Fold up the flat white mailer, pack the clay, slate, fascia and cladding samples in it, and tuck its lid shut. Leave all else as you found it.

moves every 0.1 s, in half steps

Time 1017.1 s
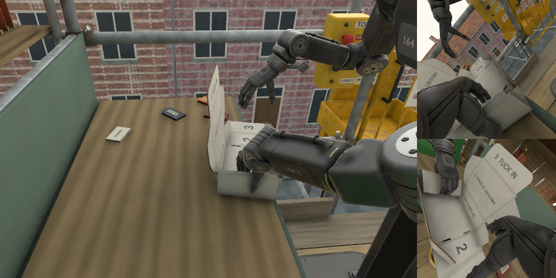C533 R544601450498600500407498465081t513489603i518589604m503589605r490590602l476587587e634573484 L533623391492599507494506400047t511497604i518439606m503436605r490442602l477441592e566547308

R534516365498510504500
R530516363498508506500
R530516365498508506500
R527516375498508506500
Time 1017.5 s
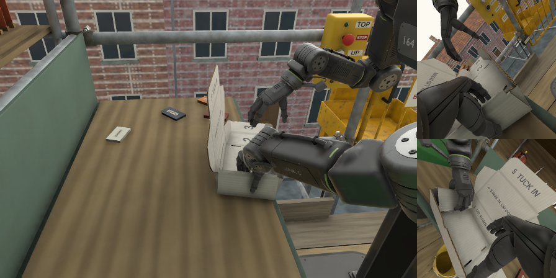C533 R548605428495600499405495470081t513489603i518589604m503589605r490590602l476587587e637581469 L533623391492599507494506400046t511497604i518439606m503436605r490442602l477441592e566547308

R524512391498506504500e515522421
R517508427498504504500e506512452
R510504462e501504480
hold
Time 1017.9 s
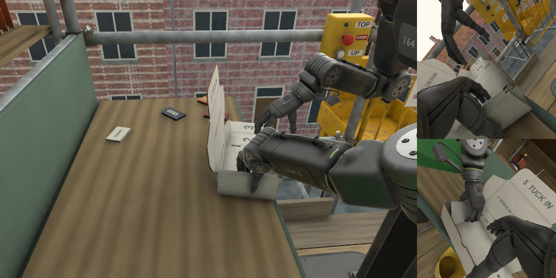C533 R551606416493600499404493472081t513489603i518589604m503589605r490590602l476587587e640584458 L533623390492599507494506400046t511496604i518439606m503436605r490442602l477441592e566547308

R502500498
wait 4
R502500502
hold
R502500502
R502500502
hold
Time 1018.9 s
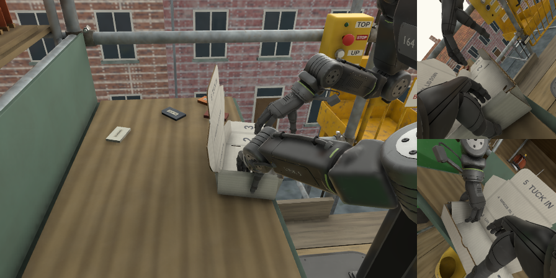C533 R551606416493600498404493472081t513489603i518589604m503589605r490590602l476587587e640583459 L533623390492599507494506400046t511496604i518439606m503436605r490442602l477441592e566547308

hold
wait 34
R500530502500500496500
R500560504502500494500
R500590504502500490500
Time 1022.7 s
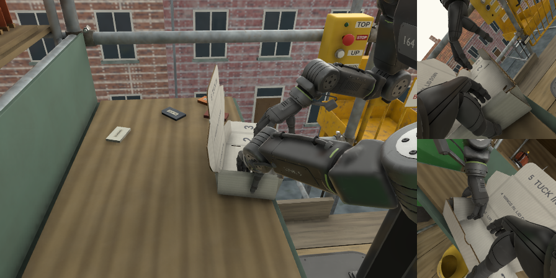C533 R551612417495600499404495472081t513489603i518589604m503589605r490590602l476587587e640583459 L533623390492599507494506400046t511496604i518439606m503436605r490442602l477441592e566547308

R500600504502498490500
R496590504502498492500
R490574506
R484550505
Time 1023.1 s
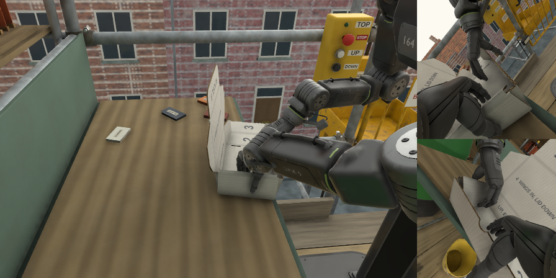C533 R550626417500600500404500471081t513489603i518589604m503589605r490590602l476587587e639584459 L533623390492599507494506400046t511496604i518439606m503436605r490442602l477441592e566547308

R480534505
R482522503
R486522503
Rt500501501
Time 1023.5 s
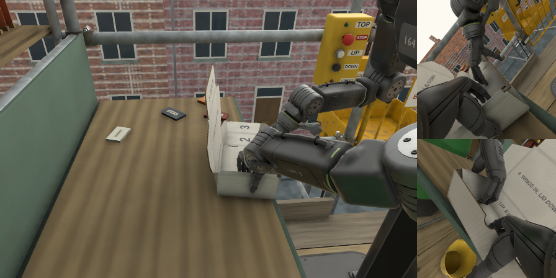C533 R547629418498600500404498471081t513489603i518589604m504586605r490590602l476587587e636584459 L533623390492599507494506400046t510496604i518439606m503436605r490442602l477441592e566548308

Rm500503500
hold
Rt500502501m499506501
Rm499507501
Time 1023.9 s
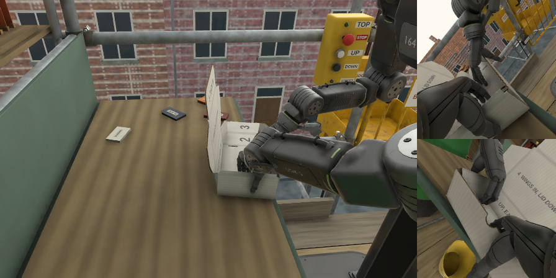C533 R547630418497600500404497471081t513490603i518589604m504586604r490590602l476587587e636584459 L533623390492599507494506400046t510496604i518439606m503436605r490442602l477441592e566548308

Rm499508501
Rt499500500m499509501
Rm498509501
Rt500499500m498510501
Rm498511500
Rm498512500 Lt503494500
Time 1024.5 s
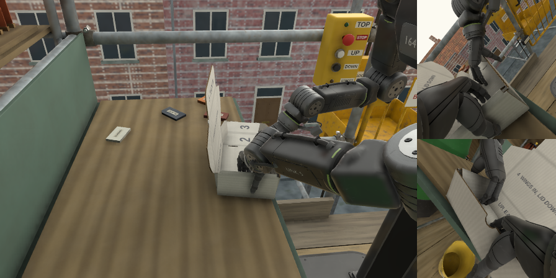C533 R547629418497600500404497471081t513490603i518589604m504586606r490590602l476587587e637584459 L533623390491599507494506400046t510496604i518439606m503436605r490442602l477441592e566548308

Rm498512499 L500502500502500500500t503484499i500504499m500502500
Rm498510499 L500502496502500504500t503472496i499509498m500505499r500502500
Rt500499500m499506500 L500500492502500508500t505461491i499515496m501508498r500504499
L500500492502500510500t505460489i499516495m501507498r500504499
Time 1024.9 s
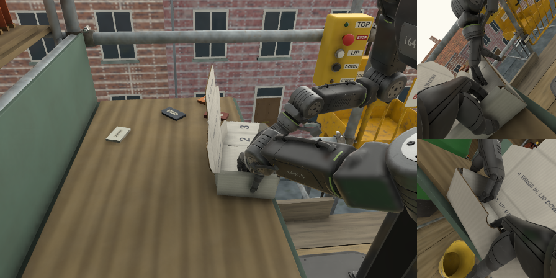C533 R547630418497600500404497471081t513490603i518589604m502597604r490590602l476587587e637584459 L533624389490599507494506400036t510490604i517443605m503439604r490443602l477441592e567548307

Rm501498501 L502498494502500510500t505464487i500516495m500509498r500504499l500501500
L502498494502500510500t504470489i500517495m500508499l500506500
Rm503494502 L502496494502500512500i500519493m500507499r500503500l500507500
R504508500500500494500i501500500m503491502 L502496492502500512500t503473489i499521492m500507499l500508499
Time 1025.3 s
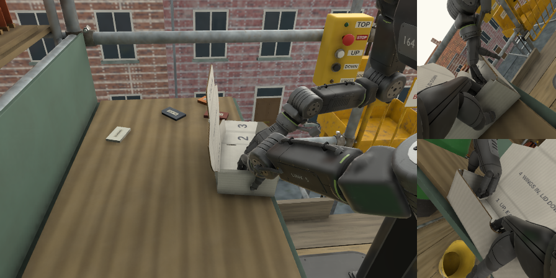C533 R546630418497600500404497471081t513489603i517589604m500601603r490590602l476587587e636584459 L533624387484598508494507400014t512475603i519448605m504447603r490447601l476446592e568547304

Rm504489503 L502496490502500512500t503472488i498522491m500508498r500503499l500506499
Rm504487503 L501496486502498512500i498523491m500509497r501504499e503490486
Rm503484503 L501496486502498512500t504472487i500524490m501510496l501502500
Ri499499500m502482503 L499496484502498512500
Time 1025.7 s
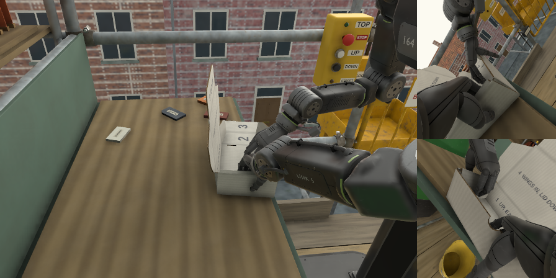C533 R546630418497600499404497471081t513489603i519590604m503600603r490590602l476587587e636584458 L533624386478597508494507400012t511473603i517449605m503448604r490449601l476450592e568546302

Ri499497501m501481503 L499498486
Ri499496501m500481503 L500498490500500506500
Rt499501500i499494502m499482503
Ri499494502m498483503 Lt502473488m499510496r500504499l501503499
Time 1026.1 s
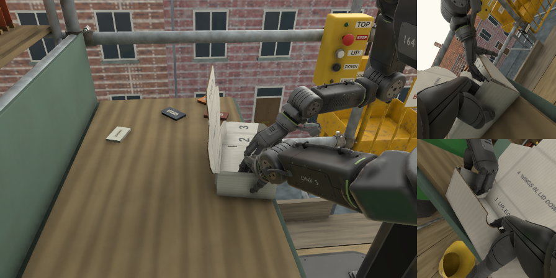C533 R546630417497600499404497471081t513489603i518587605m506592604r490590602l476587587e636584458 L533624385474596509494507400012t512473603i518449606m504449604r490449601l477450592e569546301

Ri499494502m498484503
Rm498485503
Rt500499500i500496501m498487503
Rm497490503 Lm501510495r500504498
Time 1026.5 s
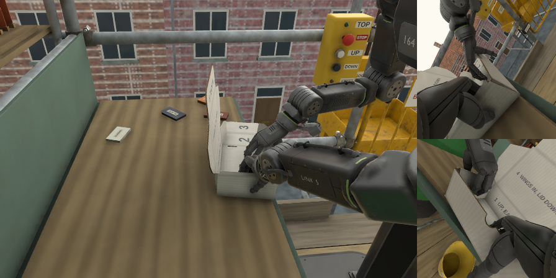C533 R546630417496600499404496471081t512490603i517583606m506586605r490590602l476587587e636584459 L533624385473596509494507400011t511474603i518450606m503449605r490449602l477451592e569546301

Rm497492503
Ri500499500m497494503
Rm497495503 L498498494500498502500t501475490i499518492r500503499l502501500
Ri500504499m497496502 L498502494501498514500t500481493i499515494m501508496r500502499
Ri501507498m497497502 L500508496501496528500t499485495i497514495m501507496r500502500
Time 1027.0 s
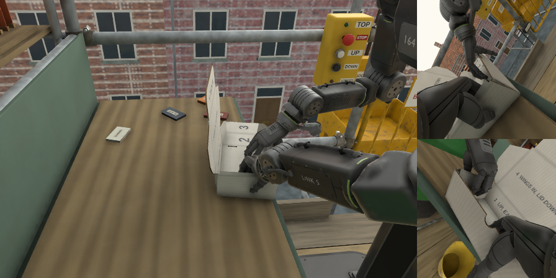C533 R546629417496600499404496471081t512489603i517582606m504584606r490590602l476587587e636584459 L532624385472595509494508400011t512474604i522451606m504450604r490450601l478451592e569546300

Ri501507498m497498502 L502514496502496540500t498488496i495513495m500506497r500501500l500501500
Ri500505499m497499502 L500518494502494544500t498490497i497511496m500505497
Rm498499502 L496522492501496536500t499491498i499510497r500502499
Rm498499501 L494526492499496526500t500491498i499509497m500504498
